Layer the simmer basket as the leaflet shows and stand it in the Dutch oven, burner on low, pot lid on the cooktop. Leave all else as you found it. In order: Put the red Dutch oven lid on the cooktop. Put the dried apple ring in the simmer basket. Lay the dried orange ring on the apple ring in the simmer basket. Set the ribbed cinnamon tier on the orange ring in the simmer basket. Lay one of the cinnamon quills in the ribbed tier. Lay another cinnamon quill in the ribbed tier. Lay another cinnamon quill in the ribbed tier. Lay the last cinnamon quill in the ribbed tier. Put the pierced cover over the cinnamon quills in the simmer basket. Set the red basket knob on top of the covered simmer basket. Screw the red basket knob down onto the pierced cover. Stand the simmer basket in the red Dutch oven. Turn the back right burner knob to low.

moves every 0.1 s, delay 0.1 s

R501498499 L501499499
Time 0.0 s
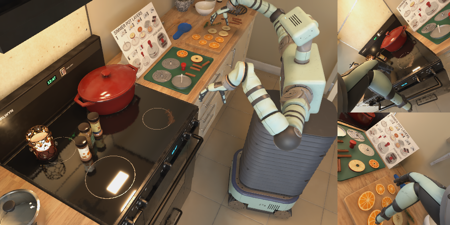C546 R576724667500600500403500522081t513490603i518589604m503590605e664712669 L544711477500600500597500478080t513510603i518411604m503411605e602696412

B502503496
R502499500 B508510486
B516520472
B524529459
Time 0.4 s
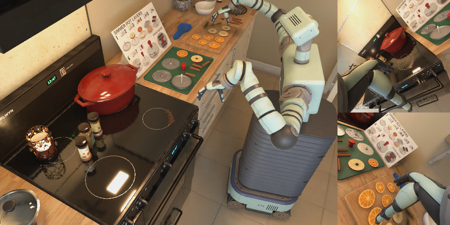C546 R579724668500600500404500527081t513490603i518589604m503590605e666712665 L539710480500600500596500473080t513510603i518411604m503411605e592696412

B531537449
B536543441
B539546435
B541547432
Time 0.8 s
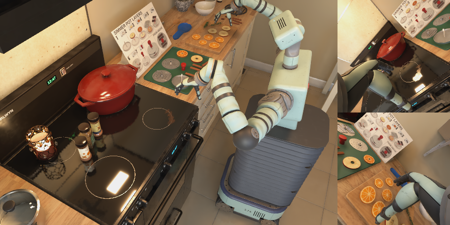C546 R583724667500600500410500543081t513490603i518589604m503590605e670712650 L510711489500600500590500457080t513510603i518411604m503411605e553696414

B541546433
B538544436
B534540443
B528533453
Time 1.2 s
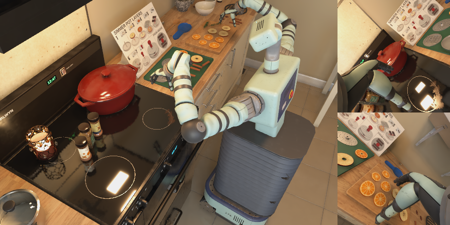C546 R589724667500600500420500560081t513490603i518589604m503590605e672712632 L484712506501600500580499440080t513510603i518411604m503411605e511696424

B521525464
B513516477
B505507491
hold
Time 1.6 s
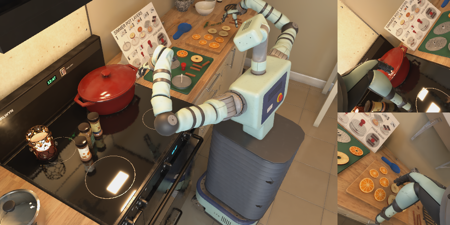C546 R592724666500600500425500566081t513490603i518589604m503590605e672713626 L474712514501600500575499434080t513510603i518411604m503411605e496696430

hold
hold
hold
R497499499
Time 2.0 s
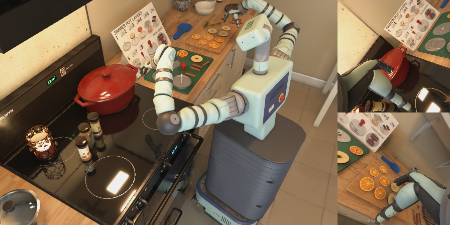C546 R593724666500600500425500566081t513490603i518589604m503590605e672712626 L476711514500600500575500434080t513510603i518411604m503411605e496696430

hold
hold
hold
hold
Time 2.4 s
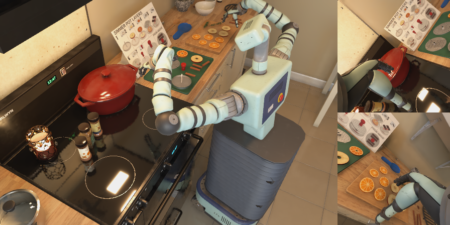C546 R593724666500600500424500566081t513490603i518589604m503590605e672712626 L475711514500600500575500434080t513510603i518411604m503411605e496696429

hold
hold
Li501500500m501500500
Li502500500
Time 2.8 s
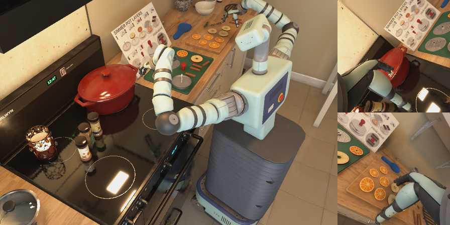C546 R592724666500600500425500566081t513490603i518589604m503590605e672712626 L475711514500600500575500434080t513510603i519411604m504411605e496696430

Lm502500500
hold
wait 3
L493499502500501500500t500498501i500505501m500503500
L484499506500502500500t500492501i500508501m500508500
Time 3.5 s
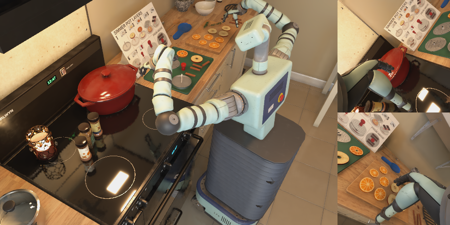C546 R593724666500600500425500566081t513490603i518589604m503590605e672712626 L474711514500600500575500434080t513510603i520412605m506411605e495697430

L471499512500504500500t500488501m500512500
L461499517500506500500i500505500m500505500
L456499519500506501500t500495500i500505500m500505500
L455499519500506501500t500501499m500503500
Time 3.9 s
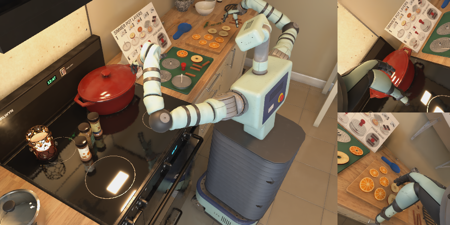C546 R592724666500600500425500566081t513490603i518589604m503590605e672712626 L458711521501600500570499428064t513498606i520421605m505420605e487705442

L454499519501506501500t500503498
L454498519501506501500t500499500i500502500
L454498519500506502500t500489501i500506501m500506500
L454499520500506502500t500497500i500501500m500501500
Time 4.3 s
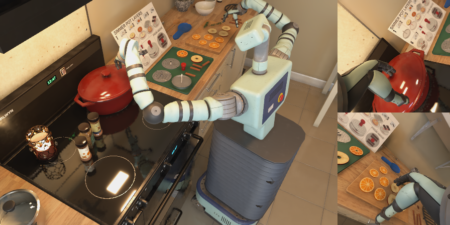C546 R593724666500600500425500566081t513490603i518589604m503590605e672712626 L437711530501600500562499422060t513497605i520425606m505424605e481709460

L455499519501506502500t500501500i500498500m500499500
L458498518501506502500t500504499
L468498513500504501500
L480499508500503502500
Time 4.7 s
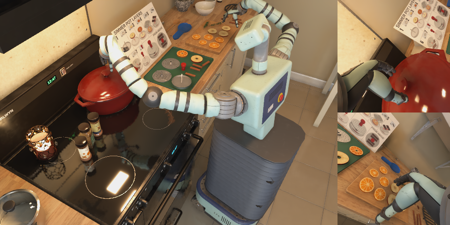C546 R592724666500600500425500566081t513490603i518589604m503590605e672712626 L419711538502600500555499417061t513498605i520423606m505424605e481704480

L491498503500501502500
L498498499
hold
hold
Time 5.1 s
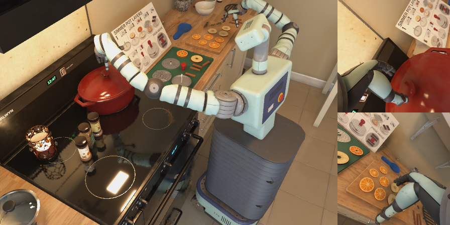C546 R593724666500600500425500566081t513490603i518589604m503590605e672712626 L417711539500600500555500416062t513498604i520423606m505424605e482702484

hold
hold
hold
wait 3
L502498497
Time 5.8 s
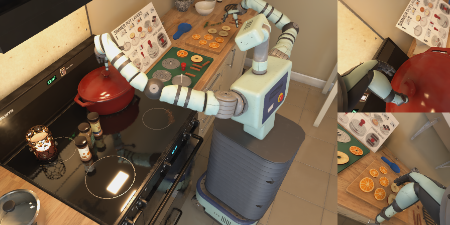C546 R593724666500600500425500566081t513490603i518589604m503590605e672712626 L417711539500600500555500416062t513498604i520423606m505424605e482702484

hold
L502498498
hold
hold
L502507498
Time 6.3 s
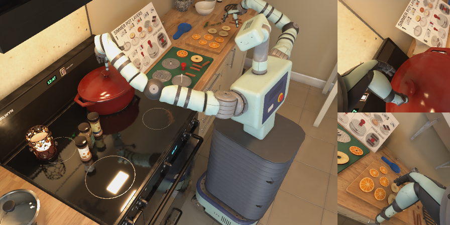C546 R593724666500600500425500566081t513490603i518589604m503590605e672712626 L417711539500600500555500416062t513498604i520423606m505424605e482702483

L503516498t500496500i500501500m500503500
L503523498i500504500m500504500
L502526498t500494500m500505500
L502523498t500494500i500504500m500505500
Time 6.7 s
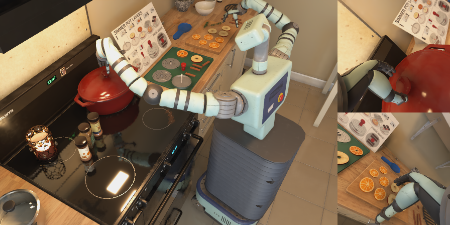C546 R593724666500600500424500566081t513490603i518589604m503590605e672712626 L418719539500600500555500416056t513495604i520426606m505426605e480710478

L502516498t500495500i500504500m500505500
L501508498t500495500i500504500m500505500
L501501499t500495500i500504500m500505500
Li500504500m500505500
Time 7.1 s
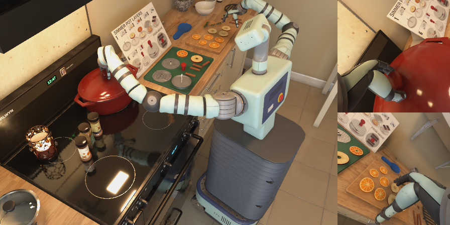C546 R592724666500600500424500566081t513490603i518589604m503590605e672712626 L418725538500600500555500416045t513489604i520430606m505432605e480714476

Lt500496500i500504500m500505500
Lt500496500i500505500m500505500
Li500505500m500505500
Lt500501500i500506500m500505500
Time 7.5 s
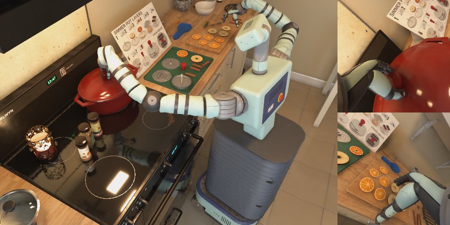C546 R593724666500600500424500566081t513490603i518589604m503590605e672712626 L418725538500600500555500416036t513485604i520435606m505439605e480713476

Li500506500m500505500
Li500501500m500505500
Lm500505500
Lm500505500
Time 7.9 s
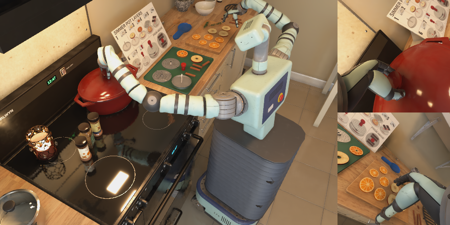C546 R592724666500600500425500566081t513490603i518589604m503590605e672712626 L418725539500600500555500416032t513487604i520439606m505445605e480713476

Lt500499500i500502500m500501500
Lt501484497i500510498m500507497
Lt502469491i499517495m499513493
Lt504461485i498520493m499518490
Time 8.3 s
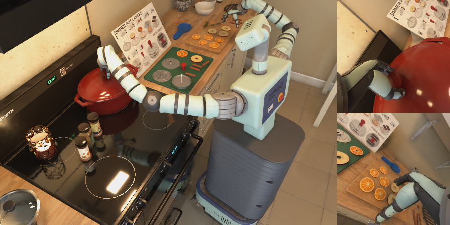C546 R592724666500600500424500566081t513490603i518589604m503590605e672712626 L418726539500600500555500416025t513483604i520442605m505448604e480714476

Lt503466488i498517495m499515493
Lt503466487
Lt502465486i497516495
L502495499t502468487i497515495
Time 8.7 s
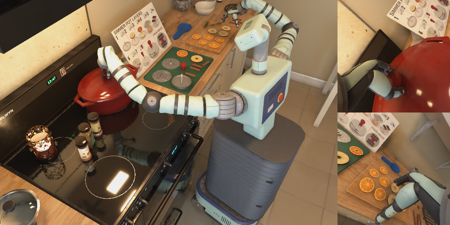C546 R592724666500600500424500566081t513490603i518589604m503590605e672712626 L418726538500600500555500416023t514481604i520443604m505448604e480714476

L502491499t501475492i498512497m499510496
L501485499t502474492m499511496
L502476499t502470489i498515496m499513494
L504469499t503465486i498517494m500515492
L506467498t504464485i498518494m500516492
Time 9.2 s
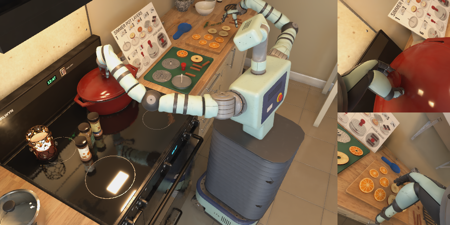C546 R591724666501600500424500566081t513490603i518589604m503590605e672712626 L417722539501600500555500416024t513482604i520442605m504448604e480710478

L506465499
L505471500
L505482500
hold
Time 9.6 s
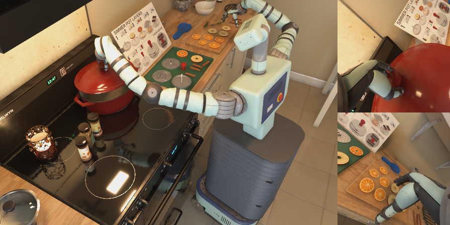C546 R592724666500600500424500566081t513490603i518589604m503590605e672712626 L417712538500600500555500416022t513481603i520443604m502449603e481704481

hold
hold
hold
hold
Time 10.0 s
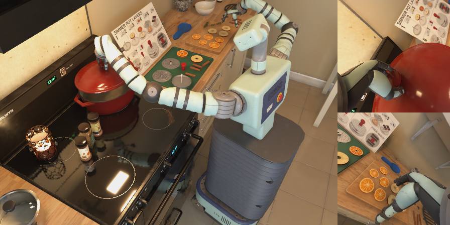C546 R592724666500600500424500566081t513490603i518589604m503590605e672712626 L417713538500600500555500416022t514481604i520443604m502450603e481704481

hold
L509491494
L514491487
L522492477
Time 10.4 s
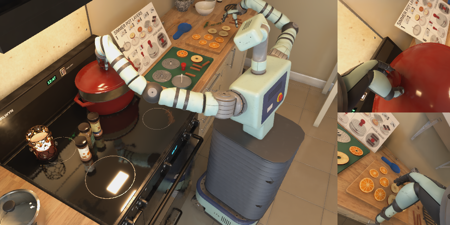C546 R592724666500600500424500566081t513490603i518589604m503590605e672712626 L419713537500600500555500416022t514481604i520443604m502450603e480706477

L530492468
L534491462
L536491460
L537492460
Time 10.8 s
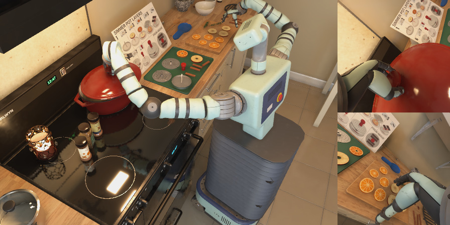C546 R592724666500600500424500566081t513490603i518589604m503590605e672712626 L430712523499600500555501416022t514481603i520443604m502450603e482711455

L537493460
L536493460e521495452
L536493460
L536493461e527495457
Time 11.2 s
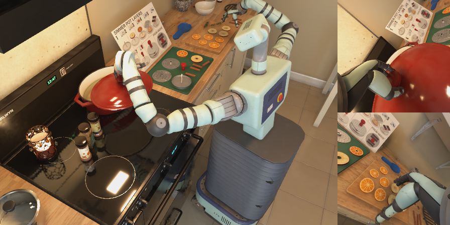C546 R592724666500600500424500566081t513490603i518589604m503590605e672712626 L445713506499600501555501416022t514481603i521443604m502450603e492709431

L537496463e521510468
L534505466499501499500e516523476
L529513469
L522523476
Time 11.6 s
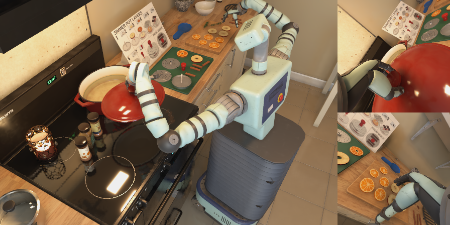C546 R592724666500600500425500566081t513490603i518589604m503590605e672712626 L460717491499600501554501416022t514481603i521443604m502450603e500720419

L515531484
L509536492
L505537497e510542501
L503537500e509541506
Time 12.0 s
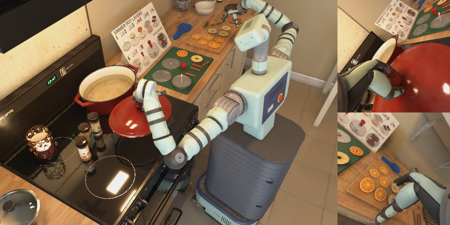C546 R592724666500600500424500566081t513490603i518589604m503590605e672712626 L465734485500600500554500416022t514481603i521443604m502450603e506739417

L502534501e511535505
L503526500e511526503
L504516500e508519503
L503507500e504510502
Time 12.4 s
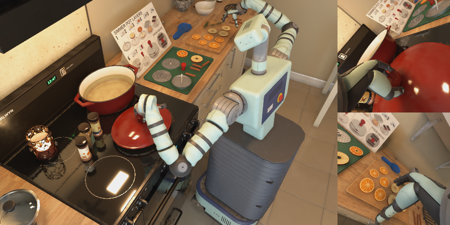C546 R592724666500600500424500566081t513490603i518589604m503590605e672712626 L465751485500600500554500416022t514481603i521443604m502450603e512753420

L502506500t502473491i498514496m502511495e503505501
L502501500t500490498i499505499m501504499
Lt500501500i500499500m500499500
Lt500501500i500499500m499499500
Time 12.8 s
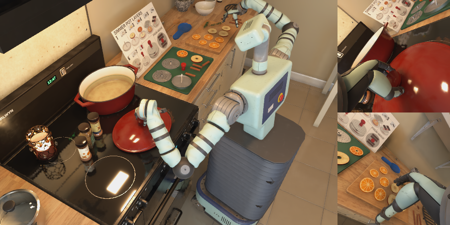C546 R592724666500600500424500566081t513490603i518589604m503590605e672712626 L465754485500600500554500416024t515482604i521442604m503449604e513755420

L502498500t500501500i500499500m499499500
Lt500501500i500498500m499498500
Lt500504500i500494500m500493500
Lt499511500i499487500m500482500
Lt499515501i499484501m502478501
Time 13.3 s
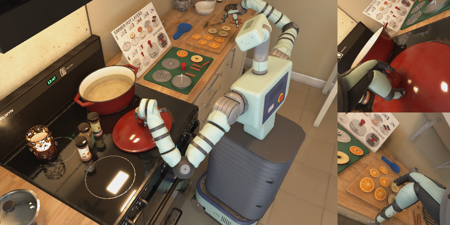C546 R593724666500600500425500566081t513490603i518589604m503590605e672712626 L465754485500600500554500416034t514486604i521437605m502443604e513755420

Lt499510501i499489501m503484501
Lt499505500
hold
Lm501499500
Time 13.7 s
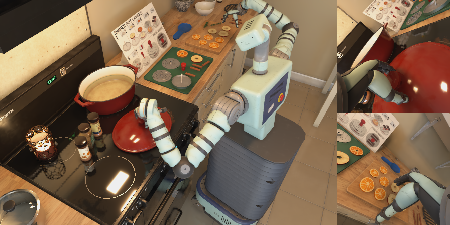C546 R593724666500600500425500566081t513490603i518589604m503590605e672712626 L465754485500600500554500416062t513498604i520423606m505424605e512755420

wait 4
L500498500
hold
hold
hold
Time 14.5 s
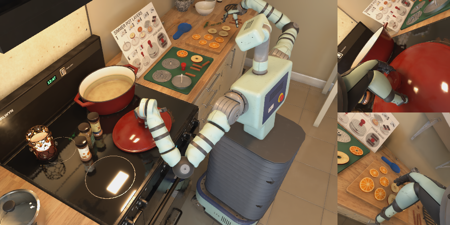C546 R593724666500600500425500566081t513490603i518589604m503590605e672712626 L465754485500600500554500416062t513498604i520423606m505424605e512754420

R494502494500497500500 L501490499
R485507489500493500500 L501479499
R474513482500488500500 L501468499
R466518477500483500500e478521511 L503460498e487468494
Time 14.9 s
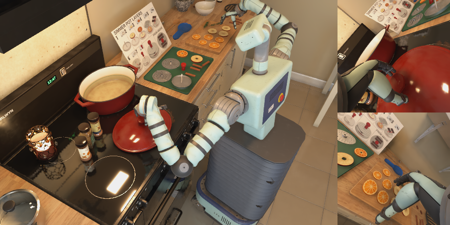C546 R586728662501600500418501557081t513490603i518589604m503590605e669714628 L465746485500600500554500416062t513498604i520423606m505424605e509747418

R462520474500481501500e472527513 L510457494e492467492
R460521473500481501500e469527512 L519457490e500467487
R460521472500481501500e466526510 L527460485e506471485
R460521472500481501500e463526508 L531465482e509478486
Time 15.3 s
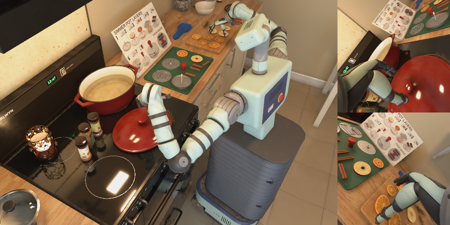C546 R568738650501600500405500531081t513490603i518589604m503590605e655726633 L472728481500600500554500416062t513498604i520423606m505424605e509733413

R460520473500481501500e461526505 L526474485
R460520473500481500500e460525502 L517483490
R460521473500482500500 L508491495
R463520475500483501500
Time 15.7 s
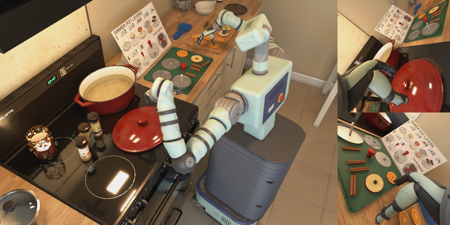C546 R550748638501600500400501503081t513490603i518589604m503590605e638736634 L480720477500600500554500416062t513498604i520423606m505424605e511728410

R472515481500486501500
R482509487500491501500
R492503493500496501500
hold
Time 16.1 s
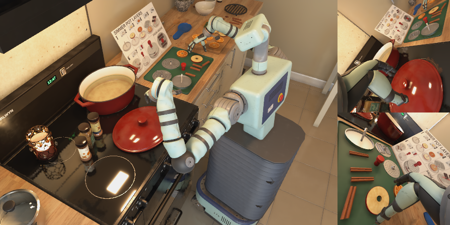C546 R540753632500600501401500488081t513490603i518589604m503590605e629740633 L480721477500600500554500416062t513498604i520423606m505424605e511728409

hold
hold
hold
hold
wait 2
